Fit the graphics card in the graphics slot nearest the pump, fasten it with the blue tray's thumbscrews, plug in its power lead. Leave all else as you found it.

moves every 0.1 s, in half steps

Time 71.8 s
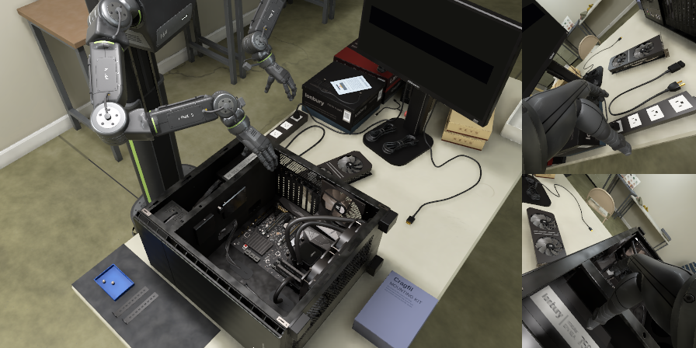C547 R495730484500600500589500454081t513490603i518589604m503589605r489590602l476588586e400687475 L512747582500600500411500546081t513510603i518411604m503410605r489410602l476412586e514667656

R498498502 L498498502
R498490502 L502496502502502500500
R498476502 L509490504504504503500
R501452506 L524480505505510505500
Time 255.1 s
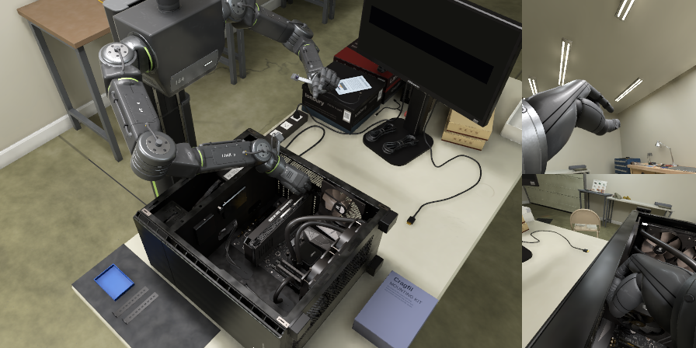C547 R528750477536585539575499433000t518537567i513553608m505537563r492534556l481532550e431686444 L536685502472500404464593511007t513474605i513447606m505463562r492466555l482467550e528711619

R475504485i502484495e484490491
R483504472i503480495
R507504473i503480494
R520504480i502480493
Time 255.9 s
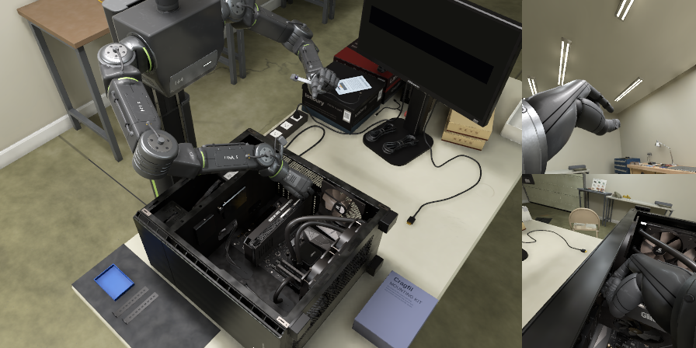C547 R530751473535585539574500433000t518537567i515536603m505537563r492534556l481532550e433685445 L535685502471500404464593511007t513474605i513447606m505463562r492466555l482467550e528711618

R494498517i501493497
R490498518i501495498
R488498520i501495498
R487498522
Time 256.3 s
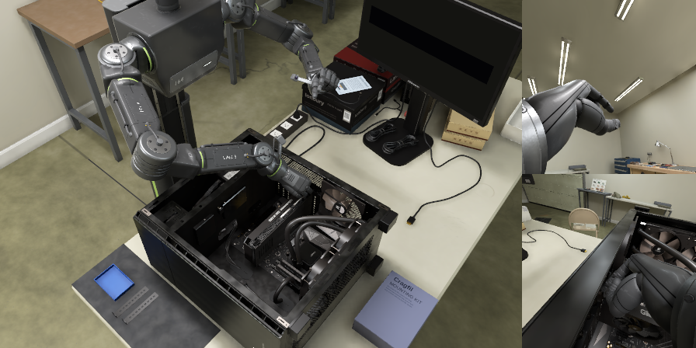C547 R529751474536585539574500433000t518537567i515540605m505537563r492534556l481532550e432685444 L535685502471500404464593511007t513474605i513447606m505463562r492466555l482467550e528711618

R487498524i500494498
R487500526
R485500525
R483502515i502488496
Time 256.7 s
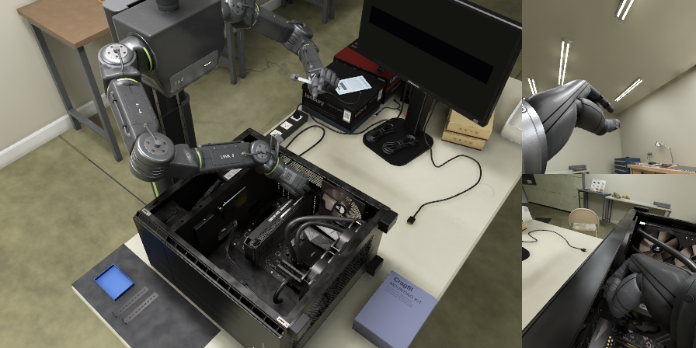C547 R527750475536585539574499433000t518537567i514545606m505537563r492534556l481532550e431686444 L535685502472500404464593511007t513474605i513447606m505463562r492466555l482467550e528711619

R480502496i502486495e487494493
R490500478e495488495
R510496459i501494497e505480497
R520494459i499503501e512480500
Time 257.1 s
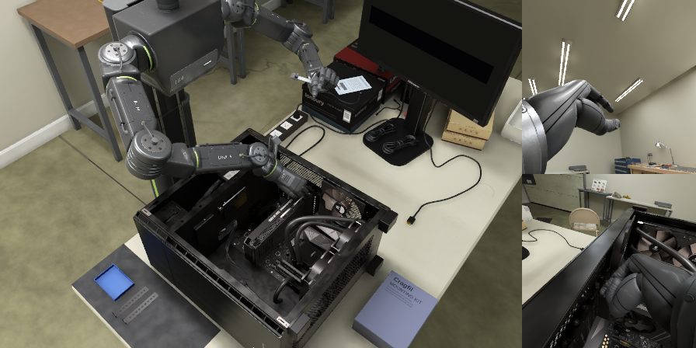C547 R527750472535585540575500434000t518537567i516533602m505537563r492534556l481532550e429684443 L535685503472500404464593511007t513474605i513447606m505463562r492466555l482467550e528711619

R518496471i499506503
Ri499506503
hold
hold
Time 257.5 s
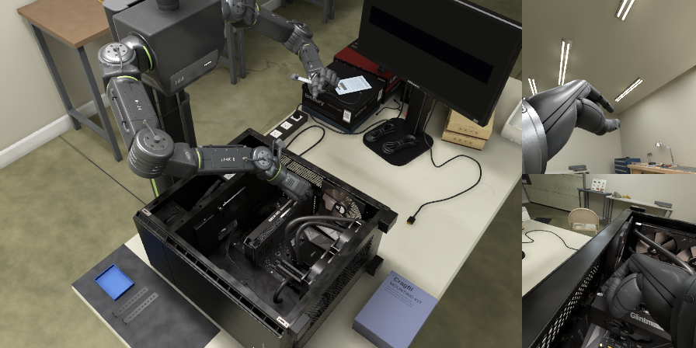C547 R529750469535585540575500434000t518537567i515540605m505537563r492534556l481532550e431683443 L535685502472500404464593511007t513474605i513447606m505463562r492466555l482467550e528711619

hold
R493492496 Lt500502500i500498500
R489482492 Lt500507500i500494500
R481460482 Lt500506500
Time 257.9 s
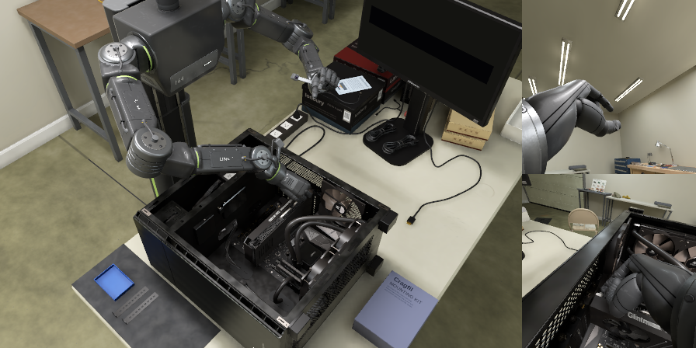C547 R528748469535585540575500434000t518537567i515540604m505537563r492534556l481532550e430682443 L535685502472500404464593511013t513478605i513443606m505463562r492466555l482467550e528711618

R474438476
R469412469e465434479 L496498501504498499500
R467394469e459416480 L498496500511498498500e500498500
R468378467e456404483 L498494500520494494500e508482512
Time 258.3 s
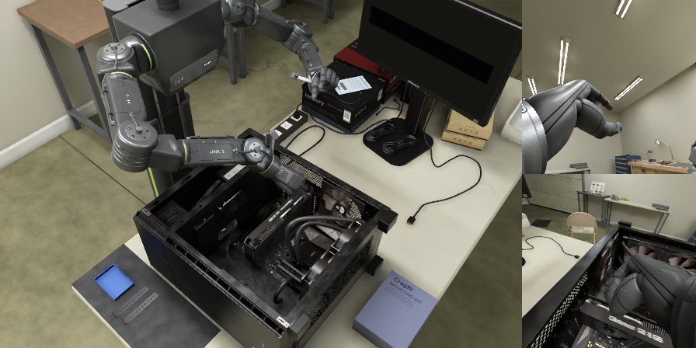C547 R523735464536585539575500433000t518537567i515540604m505537563r492534556l481532550e424673439 L535685502472503404465593514016t513481605i513441606m505463562r492466555l482467550e528711619

R467370469e455400489 L498494500528492491500
R467368469 L496494499537490487500
R469372469498498500500 L494496499542490486500
R473392470490496498500 L495502495546490487500
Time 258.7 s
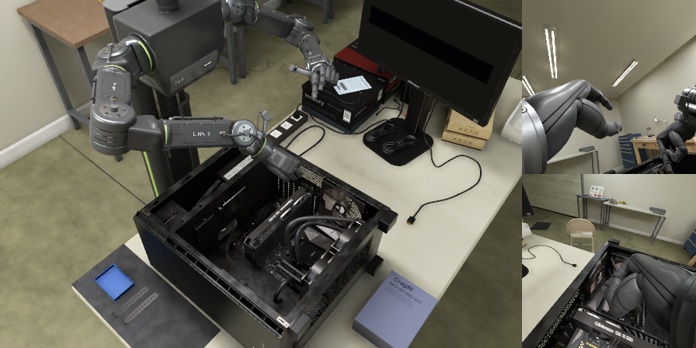C547 R519714458536585539575499434000t518537567i515540604m505537563r492534556l481532550e416658438 L535685502478524405470590530016t513481605i513441606m505463562r492466555l482467550e530707622

R481420474482492496500 L495508493547490489500
R490456478473488494500 L497514493547490491500
R498484479465484493500 L497518495547492491500
R504500480459482490500 L496522499547492489500
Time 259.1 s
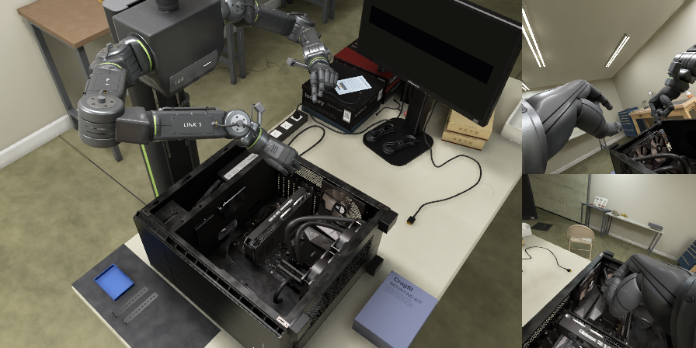C547 R517707454536589528579487440000t518537567i515540604m505537563r492534556l481532550e412653438 L535688501485549414472581551016t513481605i513441606m505463562r492466555l482467550e531705622

R506508483457482489500e504506499 L498526502547494489500
R505506485455482489500e504510499 L500534498547496489500
R505506487455482489500 L506540491547502487500
R504502489456482487500 L510550482546508487500
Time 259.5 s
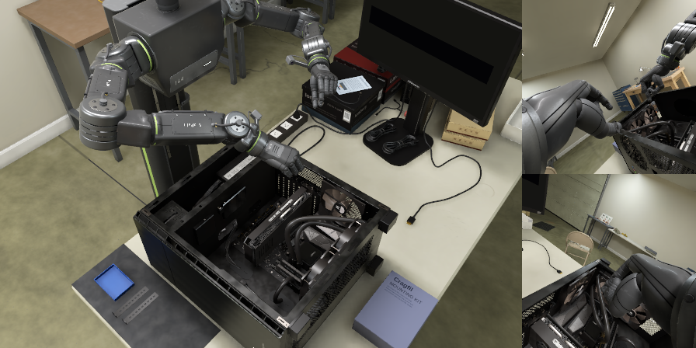C547 R518708451540591509583469454000t518537567i515540604m505537563r492534556l481532550e412654437 L536695500490571430476567571016t513481605i513441606m505463562r492466555l482467550e535700620

R504500489456484487500 L513554476546514487500
R506498489456484487500 L511554476544518486500
R504498491456484487500 L508550479542522486500
R505494493456484485500 L507544485540524486500
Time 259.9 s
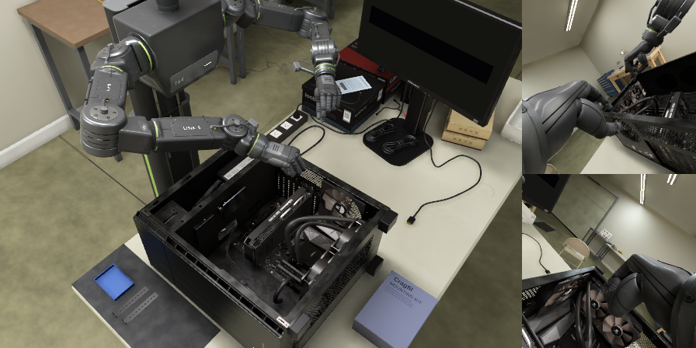C547 R520708448546588490584453472000t518537567i515540604m505537563r492534556l481532550e411658437 L538705497490586450488549586016t513481605i513441606m505463562r492466555l482467550e540695613

R503492496456484485500 L504538489538528485500
R503490496454486485500e498522498 L504532493538530485500e518478449
R502488498454486485500 L501528496536532485500
R502486500454486485500 L502522500533532486500
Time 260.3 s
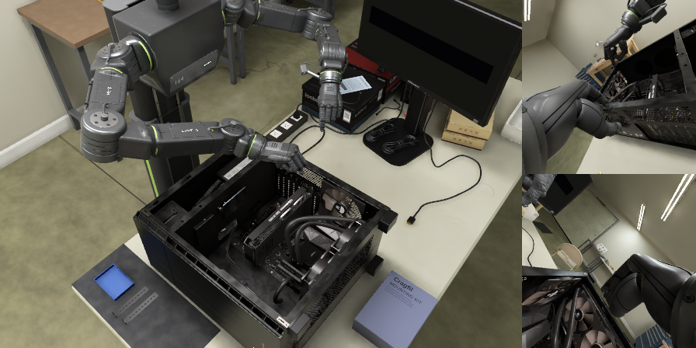C547 R521706447555579473581442492000t518537567i515540604m505537563r492534556l481532550e410662436 L539711496491595471507530595016t513481605i513441606m505463562r492466555l482467550e543692605

R501486504456486483500 L503516505531534488500
R501484506456488483500 L504508509531536488500
R501482506456488483500 L505502513529538487500
R498480508455488483500e498520500 L507496516527538489500
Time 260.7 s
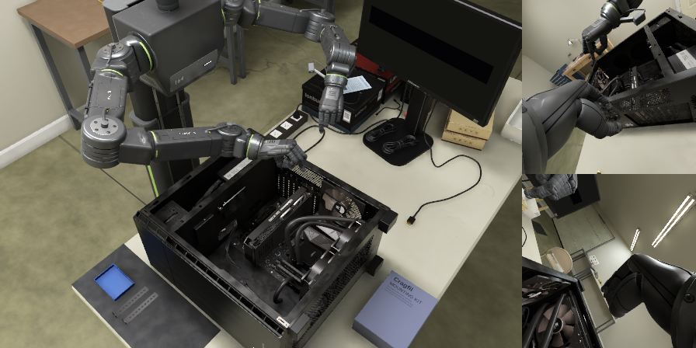C547 R522703447564565459575435513000t518537567i515540604m505537563r492534556l481532550e409666436 L541713498493599489528513595016t513481605i513441606m505463562r492466555l482467550e544689597

R496480511455488483500e496518499 L507492516524536491500e510470459
R495480515455490481500e496518499 L507490514520528494500e510464469
R494478517457490481500e494516499 L506490511515522495500
R494478519457490481500 L504492509
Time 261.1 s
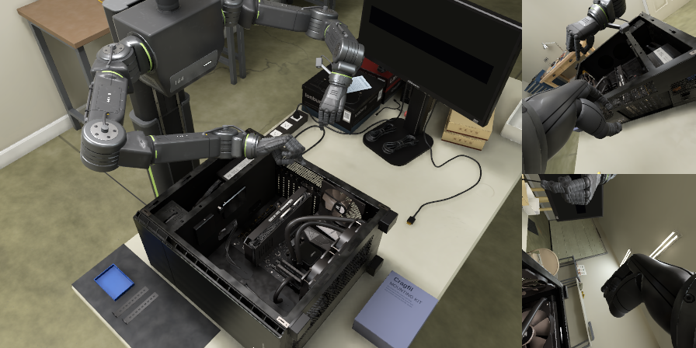C547 R522699449572547449567434534000t518537567i515540604m505537563r492534556l481532550e408668436 L542712500496600500543501590016t513481605i513441606m505463562r492466555l482467550e546684592

R492476521455490481500
R489476522455490479500
R487476526455490479500
R484476527457490479500e498514502
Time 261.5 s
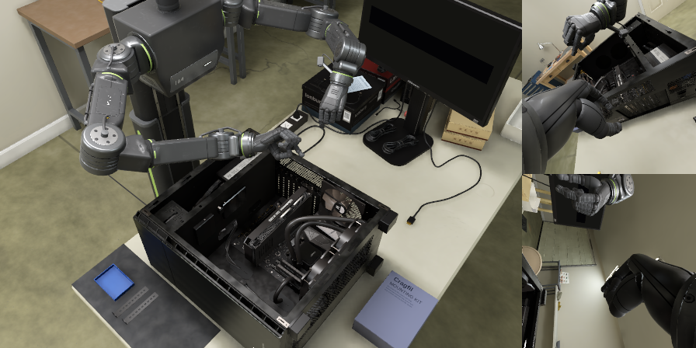C547 R520695452579525444557438554000t518537567i515540604m505537563r492534556l481532550e407671436 L542711501496600502545500590016t513481605i513441606m505463562r492466555l482467550e546683591

R484478529457492479500e496506499
R484478531455492479500
R481478533456492477500
R479478535456492477500
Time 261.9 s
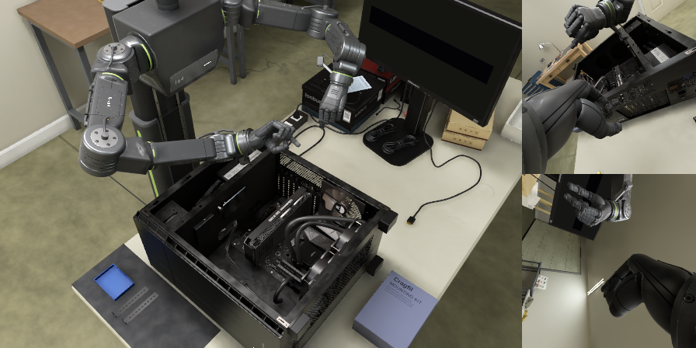C547 R518691457583501444548448571000t518537567i515540604m505537563r492534556l481532550e406673436 L542711501496600502545500590016t513481605i513441606m505463562r492466555l482467550e546683591

R476480536458492477500
R474482540458494477500
R473482542458494477500e502502500
R471484543456494477500
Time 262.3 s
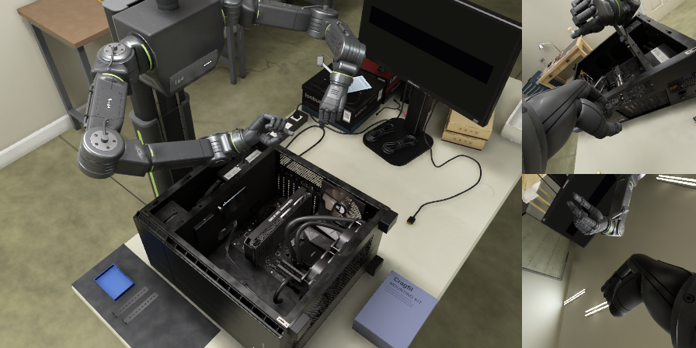C547 R514687463584478450539461583000t518537567i515540604m505537563r492534556l481532550e405674436 L542711501496600502544500590016t513481605i513441606m505463562r492466555l482467550e546683591

R471484543456494475500
R469486543458494475500
R471488541462494478500
R474492536469494482500
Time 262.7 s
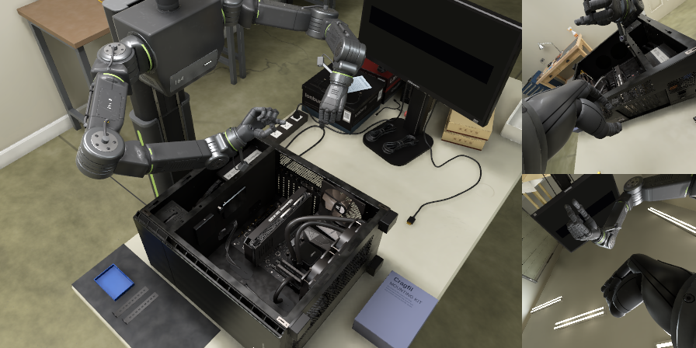C547 R509684470581456460532477592000t518537567i515540604m505537563r492534556l481532550e405675436 L542711501496600502544500590016t513481605i513441606m505463562r492466555l482467550e546683591

R480494527478496487500
R489496516487498491500
hold
hold
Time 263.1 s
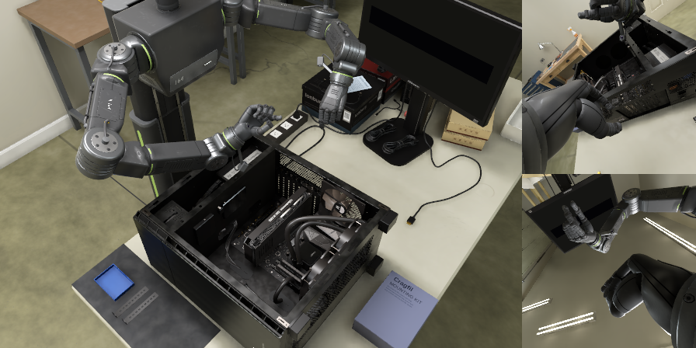C547 R507684473579450465530482594000t518537567i515540604m505537563r492534556l481532550e405675436 L542711501496600502544500590016t513481605i513441606m505463562r492466555l482467550e546683591

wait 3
Rt500500502i499503501
Rt499498515i499515504m500501510
Rt497484532i500529504m499512529
Rt496465533i503537501m499531539
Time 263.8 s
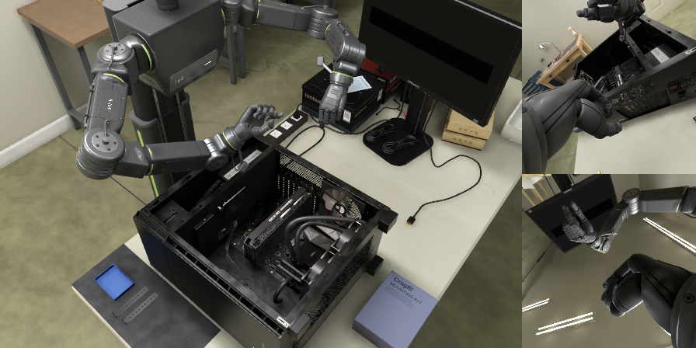C547 R507684473579450465530482594000t516534585i514554608m505538576r492534556l481532550e405675436 L542711501496600502544500590016t513481605i513441606m505463562r492466555l482467550e546683591

Rt496457519i504534497m501548529l501501500
Ri505522496m501540512
Rm501523501
Rt500494499
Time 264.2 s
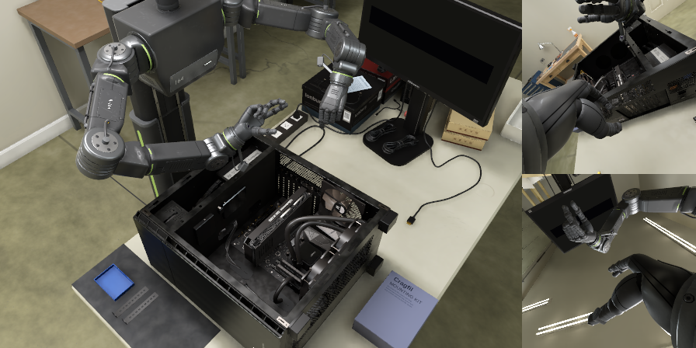C547 R507684473579450465530482594081t513493604i519588605m505587605r492534556l482533550e405675436 L542711501496600502544500590016t513481605i513441606m505463562r492466555l482467550e546683591

Rt500497499
hold
Rm500501500 B501497498
B504488493
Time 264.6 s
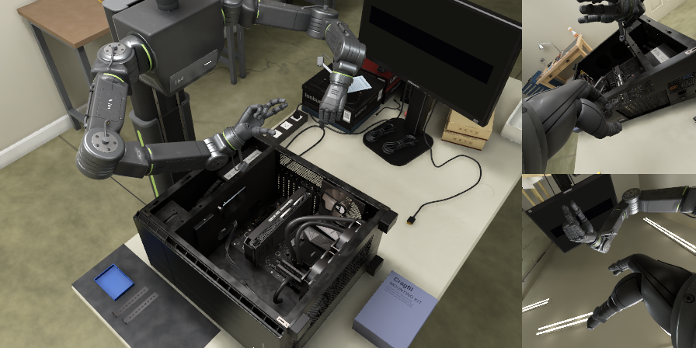C547 R507684473579450465530482594081t512489603i520589604m505589605r492534556l482533550e404675436 L542711501496600502545500589016t513481605i513441606m505463562r492466555l482467550e546683591

R496500499 B508475485
B511463478
B514453472
B516445467
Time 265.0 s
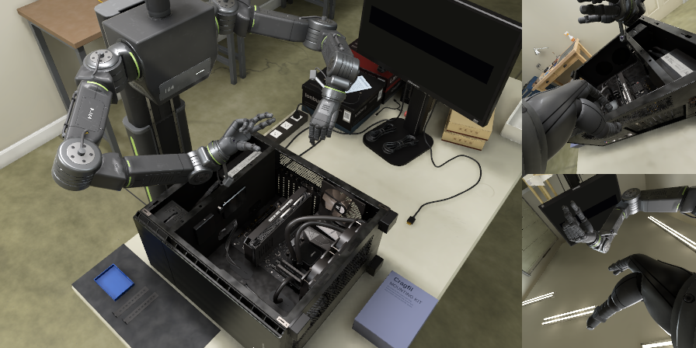C547 R496684455577450460536482592081t512490603i520589604m505590605r492534556l482533550e390675424 L532711480496600502550500587016t513481605i513441606m505463562r492466555l482467550e541683570

L496498501 B517439464
B518437462
B518437462
B517440464
